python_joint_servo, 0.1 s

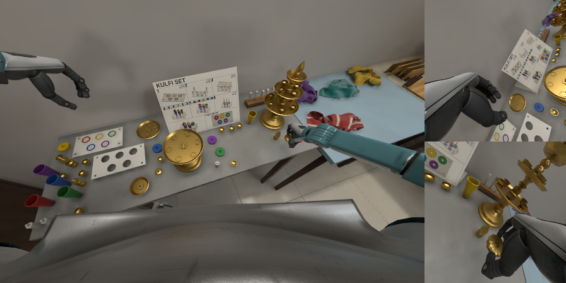R joints 34 64 -66 93 25 -39 66, 454 -403 79, 1 0 -100, 99 -17 1, 23, tips 16 21 107, 17 74 107, 6 45 63. L joints 77 85 -60 125 80 -71 30, 411 349 413, 0 0 -100, -98 20 0, 30, tips 15 -25 124, 24 -69 125, 6 -69 126. Torso joints 459. Base. Head -3 59. Camera 96 -4 680, 52 -2 -85, -5 -100 0
right.servo_j([0.594, 1.116, -1.150, 1.627, 0.433, -0.681, 1.145])
right.gripper.move(0.023)
right.move_thumb(0.016, 0.021, 0.107)
right.move_index(0.017, 0.074, 0.107)
right.move_middle(0.006, 0.045, 0.063)
left.servo_j([1.346, 1.480, -1.041, 2.179, 1.390, -1.238, 0.527])
left.gripper.move(0.030)
left.move_thumb(0.015, -0.025, 0.124)
left.move_index(0.024, -0.069, 0.125)
left.move_middle(0.006, -0.069, 0.126)
torso.move(0.459)
base.move(0.000, 0.000, 0.000)
head.move(-0.048, 1.024)

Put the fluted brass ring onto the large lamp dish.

right.servo_j([0.616, 1.094, -1.156, 1.764, 0.406, -0.789, 1.139])
right.gripper.move(0.008)
right.move_thumb(0.017, 0.030, 0.104)
right.move_index(0.018, 0.064, 0.104)
left.servo_j([1.345, 1.481, -1.042, 2.179, 1.389, -1.235, 0.527])
left.move_thumb(0.016, -0.024, 0.124)
